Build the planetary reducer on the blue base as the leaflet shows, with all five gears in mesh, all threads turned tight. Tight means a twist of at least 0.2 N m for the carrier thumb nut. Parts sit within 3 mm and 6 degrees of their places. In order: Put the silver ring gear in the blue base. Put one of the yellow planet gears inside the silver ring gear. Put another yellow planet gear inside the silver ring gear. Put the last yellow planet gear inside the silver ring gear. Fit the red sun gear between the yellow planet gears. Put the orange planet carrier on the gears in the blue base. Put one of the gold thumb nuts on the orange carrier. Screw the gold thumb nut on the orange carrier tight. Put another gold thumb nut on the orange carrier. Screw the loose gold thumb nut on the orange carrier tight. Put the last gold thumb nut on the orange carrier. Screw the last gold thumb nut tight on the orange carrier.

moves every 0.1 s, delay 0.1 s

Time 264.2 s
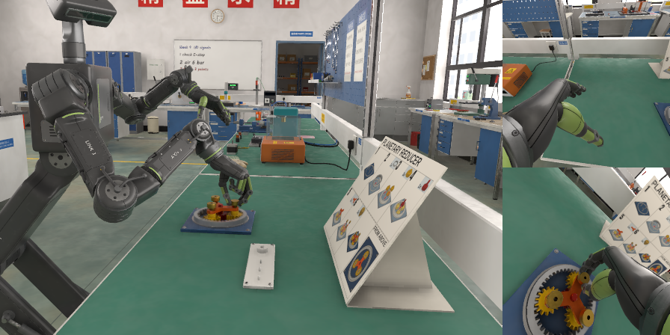C511 R492582539500600501600500495015t506532623i524561624m507562625r490541557l478541551e425566483 L467536650518584448405500467096t515512623i521394624m504394625r487393622l472396602e377533700

R499498499500507500500
Rt517530488i497485495m499486493
hold
Rt518530487r499501500
Rt513520493i497490496m499491496
Rt503505499i499497499m500498499r500499500
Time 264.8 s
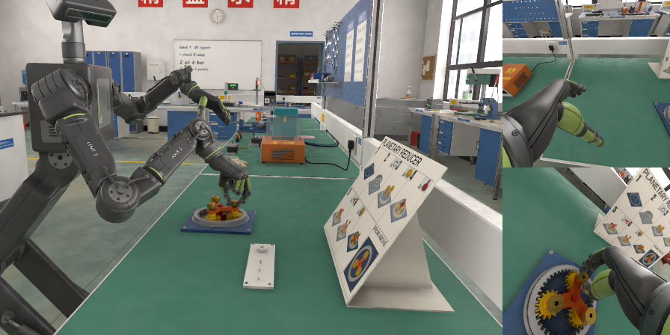C511 R492582538500600501599500486013t508532623i525562625m506559624r490543556l478542551e426567486 L467536650518584449405500467096t515512623i521394624m504394625r487393622l472396602e377533700

Rt499498500i500501500m500502500r501499500
Rt500496500i500503500m501504500
Rt502493500i500507500m500507500r500500501l500500501
R499499500t506492500i499509500m500510500r500499504l500499503
Rt507494501i499505501l501497504
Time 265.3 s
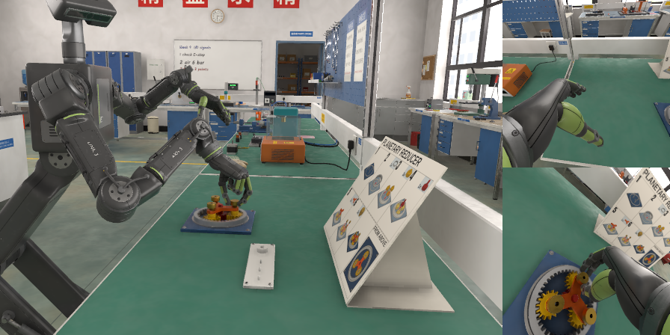C511 R492582539500600501599500486022t507528623i525566625m506564625r491542556l478542551e426567486 L467536650518584448405500467096t515512623i521394624m504394625r487393622l472396602e377533700

Rt505498501i499501500m500504500r500498507l500499504
R499500499500497500500t503502501i499500500m500500501r499499507l501499506
R500499499500487500500t502508499i499498499m500496500r499499504
R500499499500475500500t501502500i500499500m500501500r500500502
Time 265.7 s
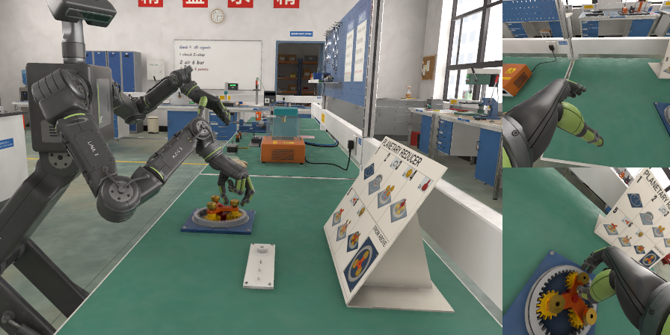C511 R492582539500600501599500488033t514523624i524571625m506571625r490540564l478540556e426567486 L467536650518584448405500467096t515512623i521394624m504394625r487393622l472396602e377533700

R499499499500462500500t501499500m500499500r500500501
R499499498500455500500
R500498498500461499500
R500498499501473499500t500504500i500496500m500495500
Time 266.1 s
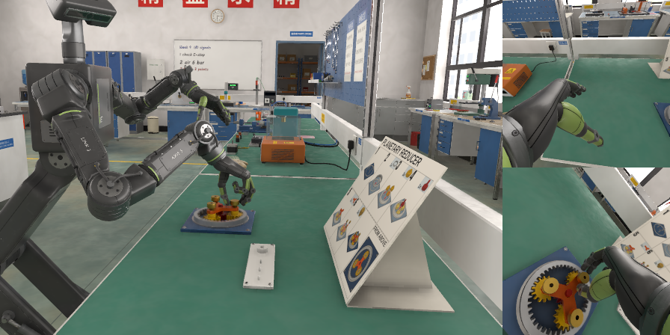C511 R492582539499600500593501538030t515525624i524570625m506570625r490540566l479539559e424562475 L467536650518584448405500467096t515512623i521394624m504394625r487393622l472396602e377533700

R499498500501486500500t500504500
Rt500504500i500496500m500495500
Rt500504500i500496500m500495500
Rt500499500i500496500m500495500
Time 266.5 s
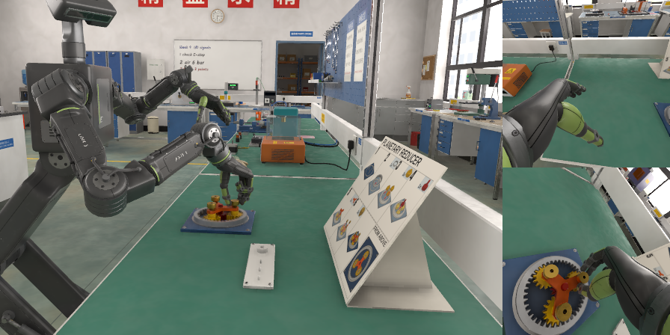C511 R492582539500600500580500560022t515527624i524566625m506564625r490540566l479539559e424559472 L467536650518584448405500467096t515512623i521394624m504394625r487393622l472396602e377533700

Ri500498500m500498500
Rt501509498i499497499m500497498r500500499
Rt502522493i498491496m500491495r500500497l500500498
Rt503532488i498485495m500486493
Ri498485495r500500497l501500497
R499499500500502500500t504530488i498485495m499485493r500500497
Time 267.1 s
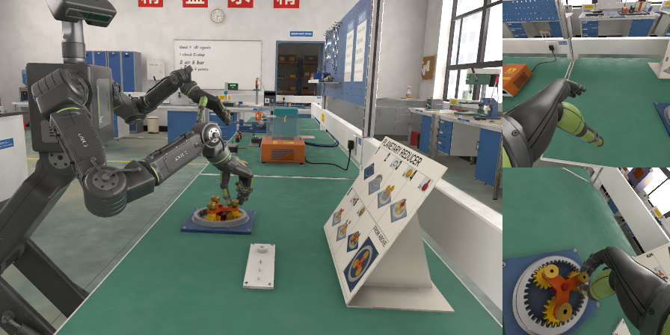C511 R492582539500600500580500560018t515530624i524563625m506562625r490540564l479539558e424559472 L467536650518584449405500467096t515512623i521394624m504394625r487393622l472396602e377533700

R499499500500507500500l501501498
R499499500500512500500r500500497l500500498
R499499500500519500500
R500499499500524500500r500501497l500500498
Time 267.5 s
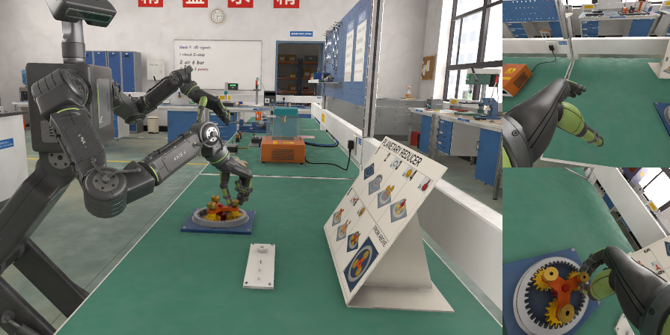C511 R492582539500600500586500552017t513530624i524563625m506562625r490540561l479540555e424560473 L467536650518584449405500467096t515512623i521394624m504394625r487393622l472396602e377533700

R500499499500526500500
R499499499500527500500t510530488r500501498l500501498
R499499499500527500500
R500499498500525500500t513530488r500501498l500501498
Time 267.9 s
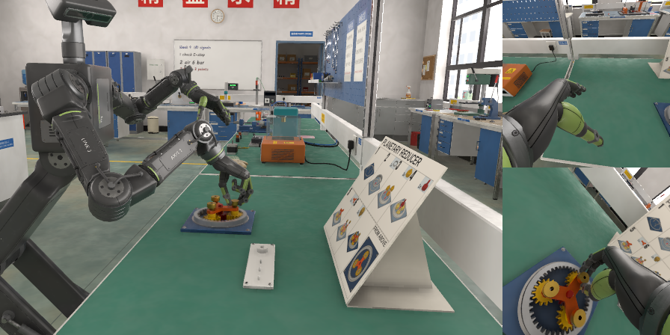C511 R492582539500600501599500517015t508531623i525561625m506562625r490541558l479540553e425564479 L467536650518584449405500467096t515512623i521394624m504394625r487393622l472396602e377533700

R500499498500520500500e507504514
R499499498499514500500t517530488l500501499
R499499499500507500500r499501499
Rt517529487i496486494m499488494r499502499
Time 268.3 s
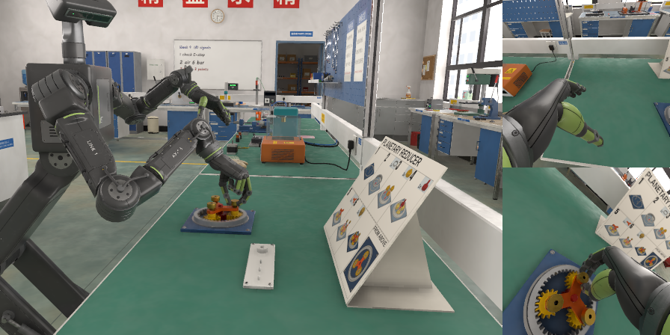C511 R492582539500600500599500487013t508532623i525562625m506559624r490542556l478541551e427567485 L467536650518584448405500467096t515512623i521394624m504394625r487393622l472396602e377533700

hold
hold
Rt512519494i498489497m500493497
Rt503504499i500497499m501499499r500499500
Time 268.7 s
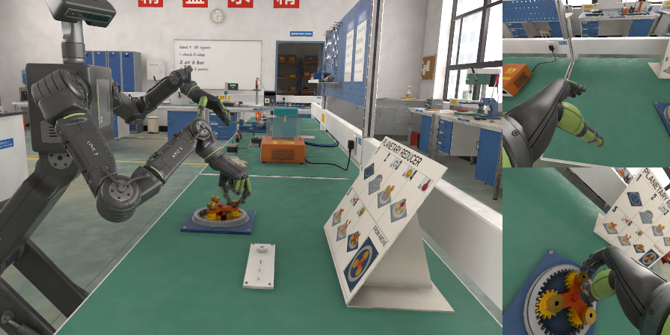C511 R492582538500600501599500485013t509532623i524563625m505558623r490543556l478542551e427567485 L467535650518584449405500467096t515512623i521394624m504394625r487393622l472396602e377533700

R500499501500500500500t500498500i500501500m501502500
Rt500496500i500503500m500504500
Rt501493500i500507500m500508500r500500501l500500501
Rt505491501i499509500m500511501r500499504l500498504
Rt506493501i499505500m501508501r500499503l500499503
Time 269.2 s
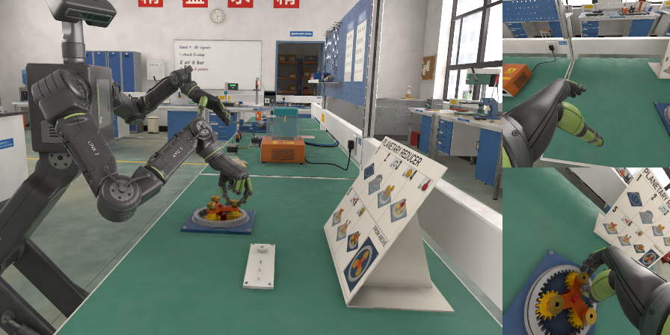C511 R492582539500600501599500485022t508527623i525566625m505563624r490542556l478542551e427567486 L467536650518584448405500467096t515512623i521394624m504394625r487393622l472396602e377533700

Rt505497501m501504501r500499506l501498505
R499498499t503500501i500500501m501501501l500500503
R499494499r500500504l500500503
R498489498500499500500t501501500r500500502l500500502
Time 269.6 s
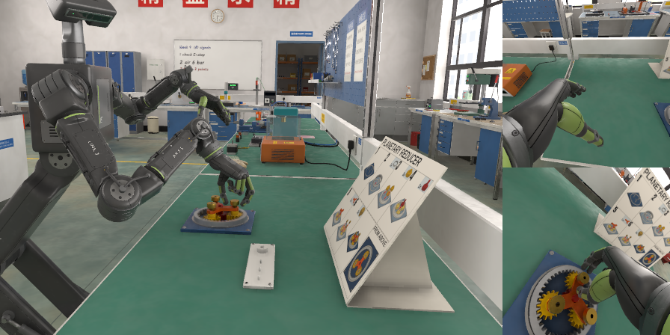C511 R492582539500600500599500485035t514521624i524571625m506571625r490541562l478540556e427567486 L467536650518584448405500467096t515512623i521394624m504394625r487393622l472396602e377533700

R495484497500498500500r500500502
R491482495500493500500r500500502l501500501
R484486493500482500500l501500501
R479492490500472500500r500499501
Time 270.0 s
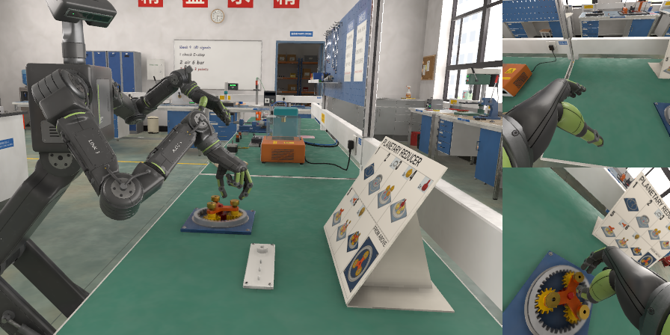C511 R490576538500600500600500490034t515522624i524572626m506571625r490541565l478540558e428565484 L467536650518584448405500467096t515512623i521394624m504394625r487393622l472396602e377533700

R477497488500464500500
R477500488500462500500l500499501
R479505490501469500500
R483509493501479500500
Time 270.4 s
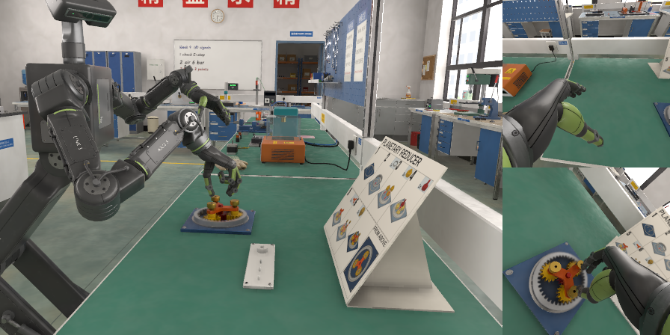C511 R481575533500600500592500539034t515522624i524572626m506571625r490540566l479539559e419560468 L467535650518584448405500467096t515512623i521394624m504394625r487393622l472396602e377533700

R489514496500490500500
R495515497500497500500
R498512498
R499507499
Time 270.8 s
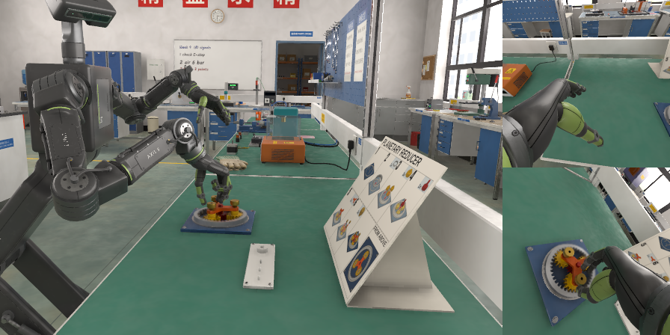C511 R476580531500600500583500556034t515522624i524572626m506571625r490540566l478539560e412558462 L467536650518584449405500467096t515512623i521394624m504394625r487393622l472396602e377533700

R499503500
hold
hold
Rt500505500i500493500m500495500
hold
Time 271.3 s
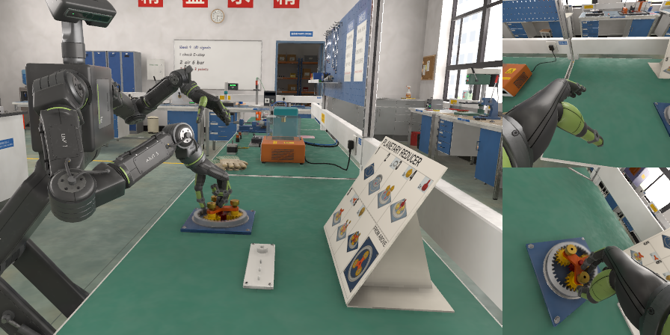C511 R476582531500600500583500556034t515522624i524571626m506571625r490540566l478539560e411558461 L467536650518584449405500467096t515512623i521394624m504394625r487393622l472396602e377533700

Ri499493500m500495500
Rt500504500i499493500m500495500
Rt500504500i500495499m500495500
Rt500504500i500499499m500495500
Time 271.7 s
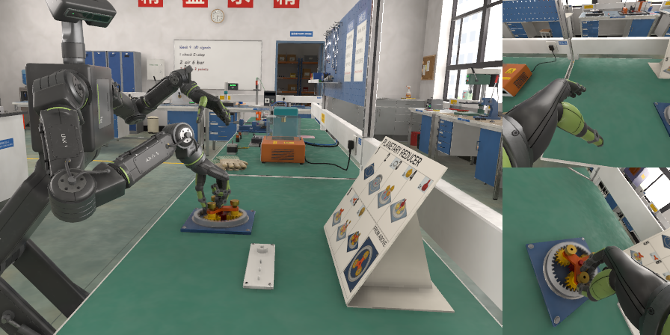C511 R476582531500600500583500556022t515527624i524564626m506565625r490540566l478539560e411558462 L467536650518584449405500467096t515512623i521394624m504394625r487393622l472396602e377533700

Rt500502499i500495498m500499499
R499500499t502514496i498489497m500494497r500501498l501501498
Rt503523492i498485496m499490495r500500497
Rl501501497
R499499499500502500500m499490496r500500497
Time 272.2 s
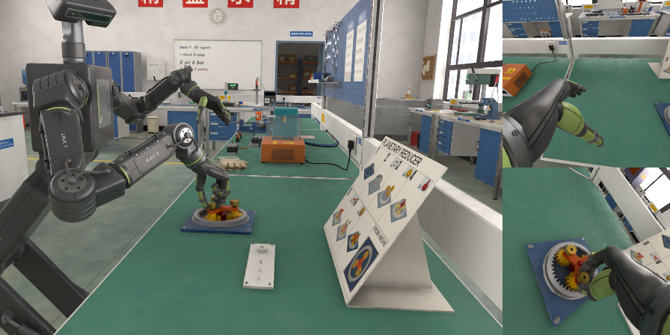C511 R476582531500600500583500556018t515529624i525562626m506562625r490540564l479540558e411558462 L467536650518584448405500467096t515512623i521394624m504394625r487393622l472396602e377533700

R499499499500507500500i497486495r500500497l500500498
R499499499500512500500r500500497l500500498
R499499499500519500500r500500497l500500498
R499499499500524500500t505524492i496485495m500490496l500501498
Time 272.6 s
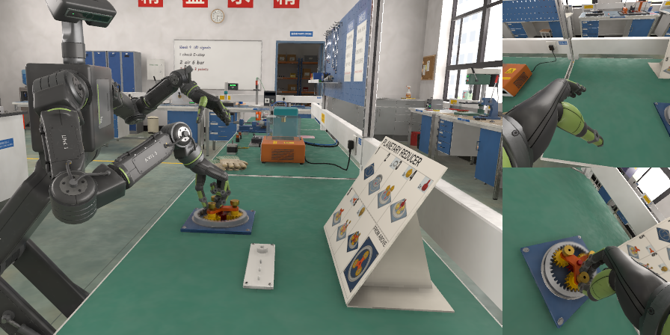C511 R476582531500600501590500544017t513530624i525562626m506562625r490540561l479540555e411560463 L467536650518584448405500467096t515512623i521394624m504394625r487393622l472396602e377533700

R499499499500526500500t507527490i496484494m500488495r500501497l500501498
R500499498500527500500t509530487i496483493m500486493l500501498
R500499498500526500500t510531487i496482493r500501498l500501498
R500499498500525500500t512530488l500501498
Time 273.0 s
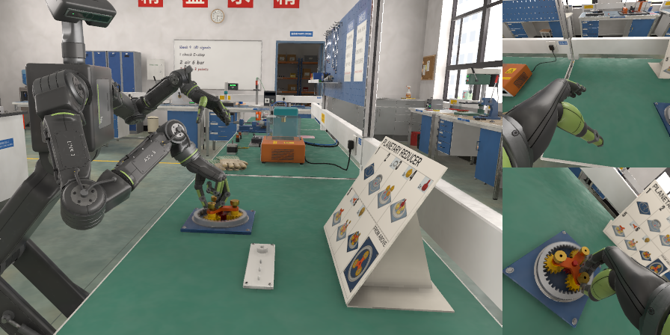C511 R476582532500600501600500507015t509531623i525561625m506562625r490541558l478541553e412566471 L467536650518584448405500467096t515512623i521394624m504394625r487393622l472396602e377533700

R500499498500520500500t514530488m499485493r500501499
R499499498499514500500
R499499497499507501500t518530488r499501499
hold
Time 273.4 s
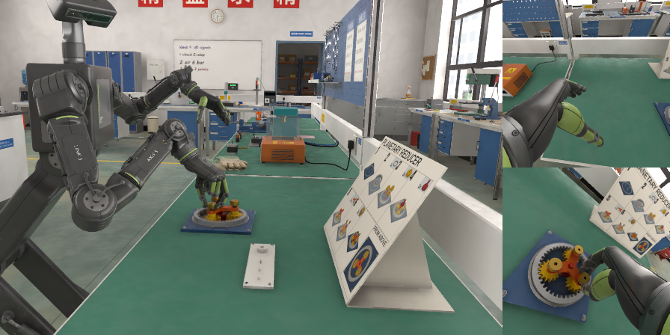C511 R476582532500600501598500482015t506531623i525559625m507562625r490542556l478542551e415570479 L467536650518584448405500467096t515512623i521394624m504394625r487393622l472396602e377533700

R499499497500501500500t519531487r500501499
hold
Rt520531486r500501500
R499499498t513521493i497489496m499490495
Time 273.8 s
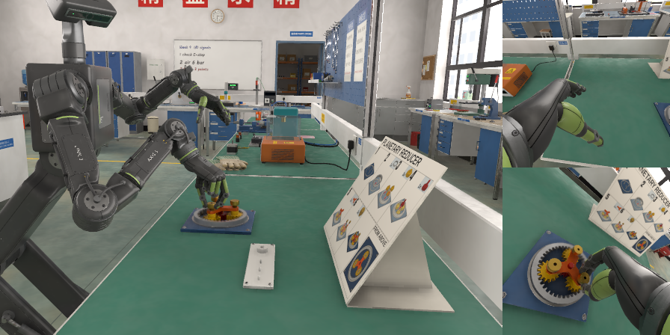C511 R476582532500600501598500481015t507531623i525560625m507562625r490543556l478542551e415571479 L467536650518584448405500467096t515512623i521394624m504394625r487393622l472396602e377533700

Rt503505499i499497499m500497499
Rt499498500i500501500m500501500r500499500
Rt500496500i500503500m500503500
Rt501494500i500507500m500507500r500499501l500500501
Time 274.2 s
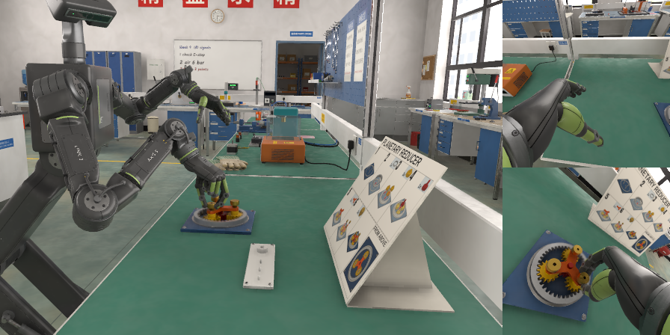C511 R476582531500600501598500480019t507529623i526562626m507563625r490542556l478542551e415571479 L467536650518584448405500467096t515512623i521394624m504394625r487393622l472396602e377533700

Rt505491501i500511499m499509500r500499502l500498504
Rt506495501i498509499m499506500r500499506l500499503
Rt506498501i498504500m499502500r500499504l501498505
R499498500l500500503
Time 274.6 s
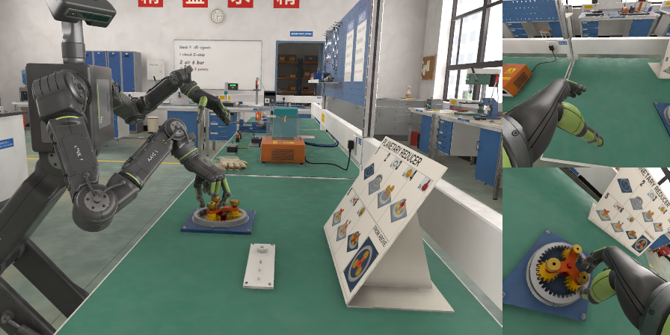C511 R476582531500600501598500480035t512522624i524572625m507572625r490541560l478541554e415571479 L467536650518584448405500467096t515512623i521394624m504394625r487393622l472396602e377533700

R499495499r500500502l500500503
R500490500t501500500i500499500l500500502
R500484503500498500500r500500502
R500482507500494500500r500500502l501500501
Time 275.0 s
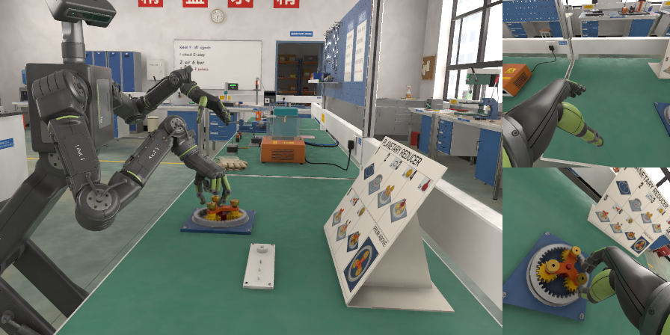C511 R476579532500600501598500481034t514522624i524572625m506571625r490541563l478540558e416570480 L467536650518584448405500467096t515512623i521394624m504394625r487393622l472396602e377533700

R501486512500485500500r500500502l501500501
R501491516500475500500r500500502
R501495517500466500500r500500502l500499501
R501498518500460500500l500499501
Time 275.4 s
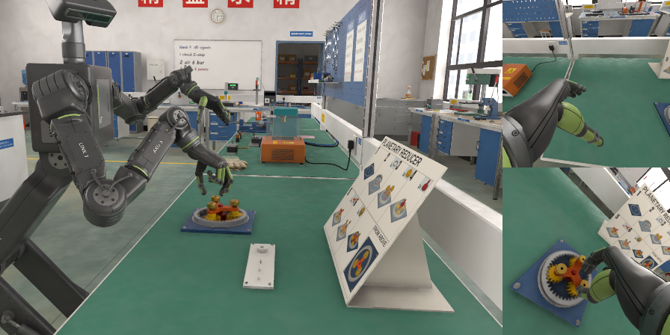C511 R477574538500600500600500509034t515522624i524571625m506571625r490541565l479540559e420568480 L467536650518584448405500467096t515512623i521394624m504394625r487393622l472396602e377533700

R501500518500459499500
R501502518501463499500
R501506516501473500500
R501510513501483500500
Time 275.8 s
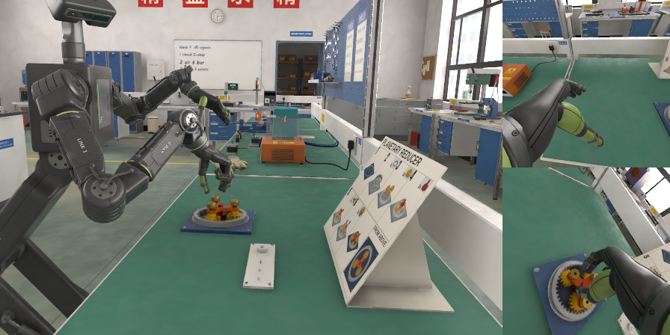C511 R478575546500600500579500561034t515522624i524571625m506571625r490541566l478539560e422563475 L467536650518584449405500467096t515512623i521394624m504394625r487393622l472396602e377533700

R500513508501492500500
R499514503
R499511500
R499507499
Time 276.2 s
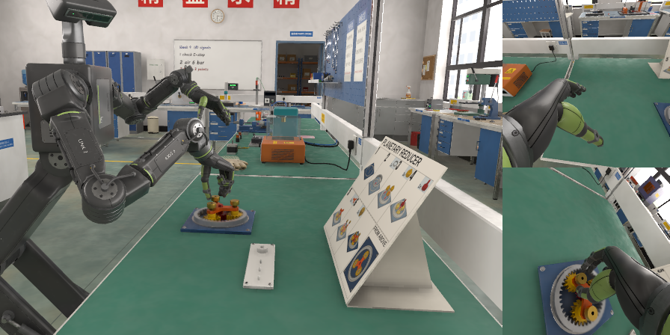C511 R478581549500600501572500569034t515522624i524571625m506571625r490541566l478539560e422564475 L467536650518584448405500467096t515512623i521394624m504394625r487393622l472396602e377533700

R499503499
hold
hold
Rt500505500i500495500m500496500
hold
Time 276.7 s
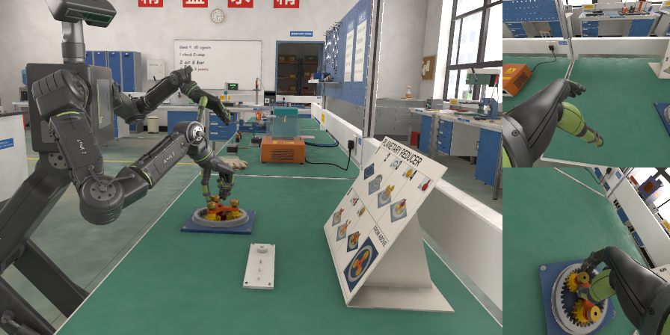C511 R478582549500600501572500569034t515522624i524571625m506571625r490541566l478539560e420565475 L467536650518584448405500467096t515512623i521394624m504394625r487393622l472396602e377533700

Ri500495500m500496500
Rt500504500i500495500m500496500
Rt500504500i500495500m500496500
Rt500501500i500495500m500496500
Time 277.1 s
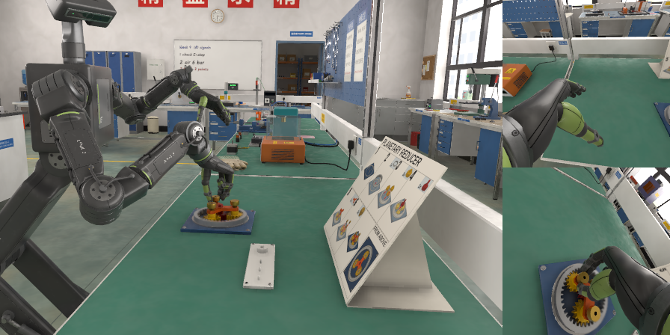C511 R478582549500600501572500569023t515527624i524565626m506566625r490541566l478539560e420565475 L467536650518584448405500467096t515512623i521394624m504394625r487393622l472396602e377533700

Rt500499500i500499500m500496500
Rm500495500
Rt501504499i500497499m500499500
Rt502517496i499491497m500494497r500500498l501500498
Rt503525492i498487496m499490495r500500497
Rl501500497
R499499499500502500500i498487496r500500497l501500497
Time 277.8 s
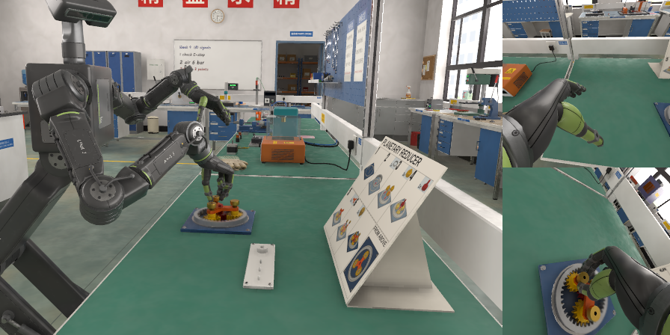C511 R478582549500600501572500569018t515529624i524562625m506562625r490541564l479539558e420565475 L467536650518584448405500467096t515512623i521394624m504394625r487393622l472396602e377533700

R499499499500506500500t502522493r500500497
R499499499500512500500l501500498
R499499499500519500500r500500497l500500498
R499499499500524500500
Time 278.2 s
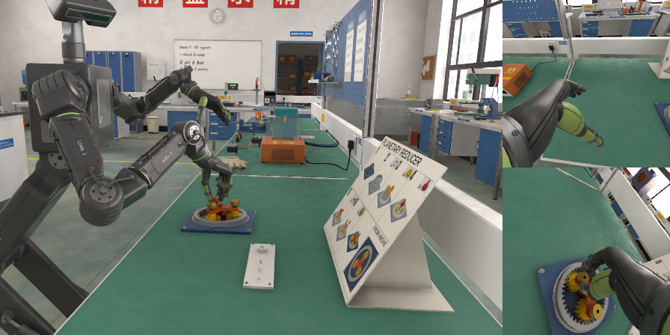C511 R478582549500600501581500559017t513530624i525562625m505561625r490540561l480539555e420566476 L467536650518584448405500467096t515512623i521394624m504394625r487393622l472396602e377533700

R500499499500526500500t506523492i496487495m500490495r500501497l500500498
R500499498500527500500t508526491i496486495m500488495l500501498
R500499498500527500500t511529489i496485495m500486494r500501498
R500499499500524500500t512531488i496483494m500486494
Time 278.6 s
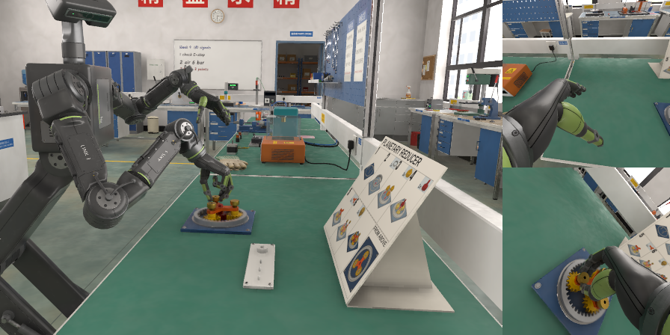C511 R478582549500600501598500519015t508531623i525561625m506561624r490541558l479540552e420572486 L467536650518584448405500467096t515512623i521394624m504394625r487393622l472396602e377533700

R499499499499519500500t514531487i496483493r499501499l500501499
R499499499499514500500r499501499
Rt515531487l500501499
hold
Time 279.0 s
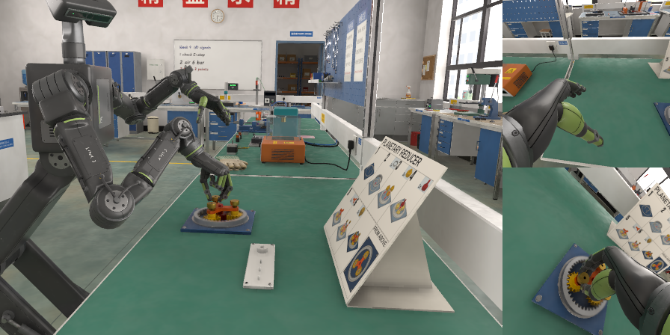C511 R478582549500600501600500499015t508530623i524560625m507561625r490542557l478541551e420574491 L467536650518584448405500467096t515512623i521394624m504394625r487393622l472396602e377533700

R499499498500501500500t517531487m499486493r500501499
hold
hold
Rt512521493i498488496m499490496
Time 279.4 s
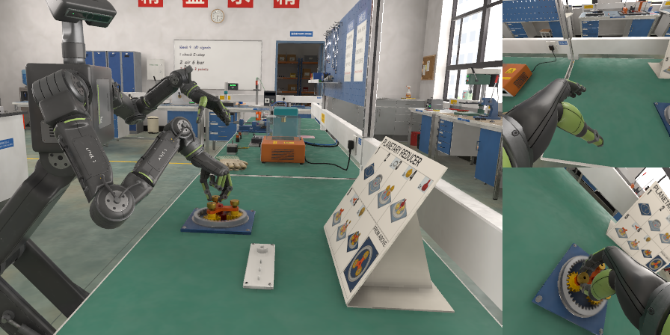C511 R478582549500600500600500498016t509530624i524561625m507561625r490543556l478541551e420574492 L467536650518584448405500467096t515512623i521394624m504394625r487393622l472396602e377533700

Rt503505499i499497499m500498499
Rt500499500i500502500m500501500
Rt500497500i499504500m500504500
Rt501494500i500506500m500506500r500499501l500500501
Rt505492500i500508499m500509500r500498504l500499503
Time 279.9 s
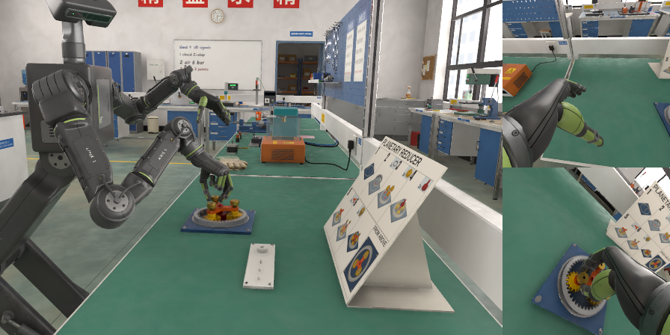C511 R478582549500600500600500498021t508528624i524564626m507564625r490543556l478541551e420574492 L467536650518584448405500467096t515512623i521394624m504394625r487393622l472396602e377533700

Rt505495500i499506499m499505500r500499504
Rt505499500i499503500r500499507l501498505
R500499499500497500500t503502500i499499500m499499500l501499504
R500499499500487500500t502502501r500500504
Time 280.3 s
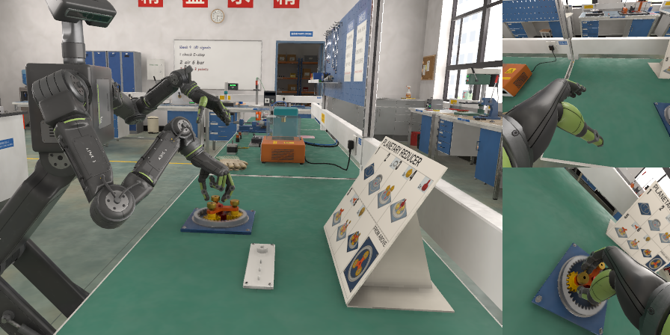C511 R478582549500600500600500498033t514522624i524571625m506571625r490541562l478539555e420574492 L467536650518584448405500467096t515512623i521394624m504394625r487393622l472396602e377533700

R500499499500474500500i500499500r500500502l500500503
R499499499500461500500r500500502l500500502
R499499499500455500500
R499498498501462499500
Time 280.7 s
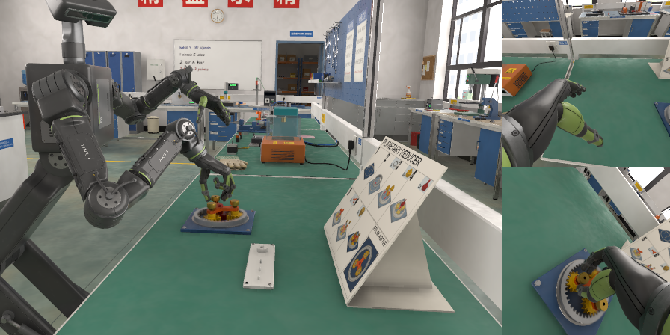C511 R478582549499600499591501542031t515524625i524570625m506570625r490541565l478539559e420570483 L467536650518584448405500467096t515512623i521394624m504394625r487393622l472396602e377533700

R499498499501473499500t500506499i500496500m500496500
R499499500501487500500
R499499500501496500500t500505500i500496500m500496500
Rt500499500i500496500m500496500
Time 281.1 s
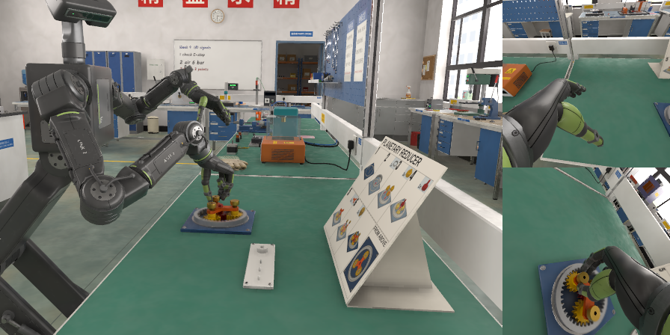C511 R478582549500600500572500569024t515527624i524566625m506566625r490541566l478539559e421565475 L467536650518584448405500467096t515512623i521394624m504394625r487393622l472396602e377533700

Ri500496500m500496500
Ri500496500m500496500
Ri500501500m500495500
Rt501503500i500499500m500499500
Rt502516496i499493498m500495497r500500498l501500499
Rt503525492i498488496m500491495r500500497l501500497
R499499499500502500500t502522492m500490495
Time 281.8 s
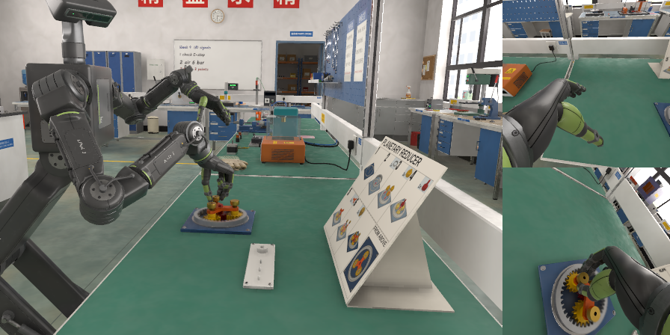C511 R478582549500600501572500569019t515528624i524563625m506562625r490541565l479539559e421565475 L467536650518584448405500467096t515512623i521394624m504394625r487393622l472396602e377533700

R499499499500507500500t502522492i498488496m500489495r500500497
R499499499500512500500t502522493r500500497l501501498
R499499499500519500500t503523492i498487496m499488495l501501498
R499499499500524500500t504524492r500500497l500500498
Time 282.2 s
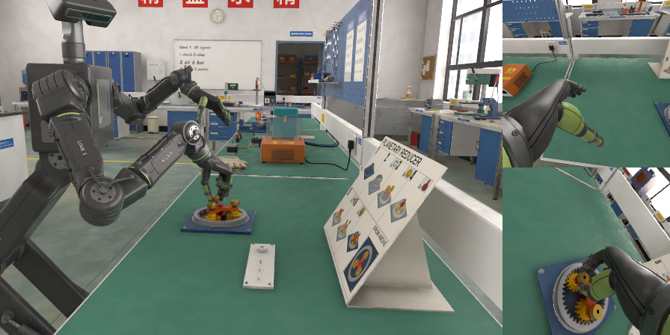C511 R478582549500600501581500559018t513529624i524562625m507562625r490541561l479540555e420566476 L467536650518584448405500467096t515512623i521394624m504394625r487393622l472396602e377533700

R499499498500526500500t506528490i498487496m498486494l500500498
R500499498500526500500t508530489i497486495m499484493r500501497l500500498
R500499498500526500500t510530488l500501498
R500499498500525500500t513529488m500484492r500501498
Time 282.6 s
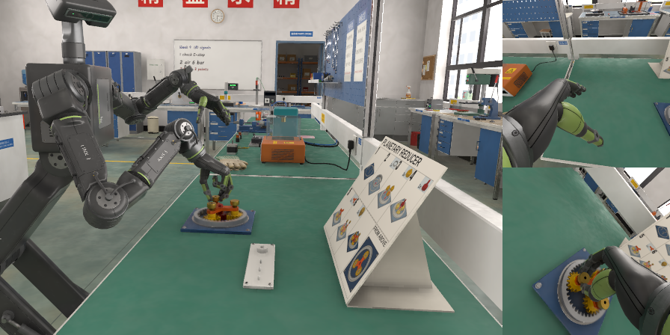C511 R478582549500600501597500525015t508531623i524560625m506562625r490541558l479540553e419571484 L467536650518584448405500467096t515512623i521394624m504394625r487393622l472396602e377533700

R500499497499520500500m499483492l500501499
R500499497499514501500t516529489r499501499l500501499e505501512
R499499499500507501500t516529488i497485494
R499499500500503500500
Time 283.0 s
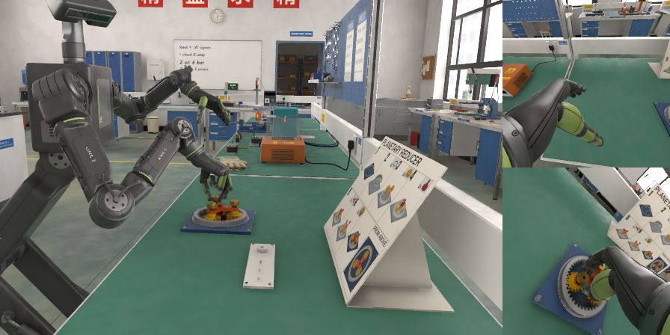C511 R478582549500600501600500499014t508531623i524561625m506560624r490542557l478541551e420573491 L467535650518584448405500467096t515512623i521394624m504394625r487393622l472396602e377533700

Rt516530488m499487494r500501499
hold
Rt512520494i497489496m500491496
Rt503505499i499497499m501498499r500499500
Rt500498500i500501500m501502500
Rt500497500i500504500m500504500
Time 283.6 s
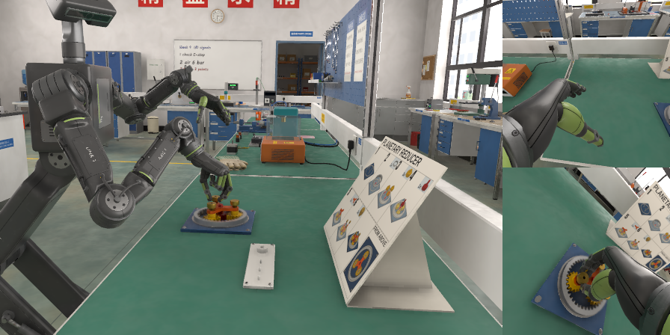C511 R478582549500600500600500498016t508530623i525562625m506560624r490542556l478542551e421573491 L467536650518584448405500467096t515512623i521394624m504394625r487393622l472396602e377533700

Rt502494500i500507500m500507500r500500501l500500501
R499499499t505494501i499507500m500508501r500498503l500499504
Rt506496501r500499506l500499503
Rt505499501i499501500l501498505
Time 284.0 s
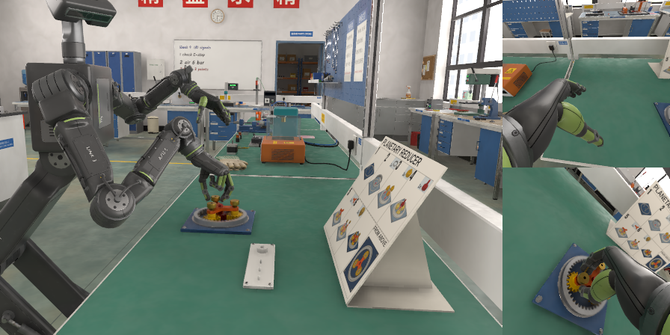C511 R478582549500600500600500498030t510524624i524569625m506568625r490541558l478541553e421573492 L467536650518584448405500467096t515512623i521394624m504394625r487393622l472396602e377533700

Rr500500503l500500503
Rt502501500r500500502l500500503
Rr500500502l500500502
Rr500500502
Rr500500502
